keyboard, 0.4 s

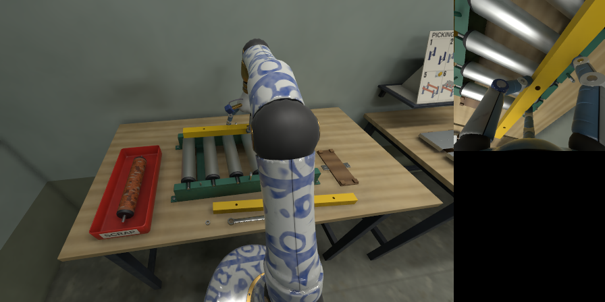R 78 410 530, 0 100 -2, -11 2 99, 87, tips 0 -2 143, 66 38 147, -67 37 147. Base. Camera 555, 0 70 71, 100 0 0

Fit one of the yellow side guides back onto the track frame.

> a30 f5 w64 q1 x4
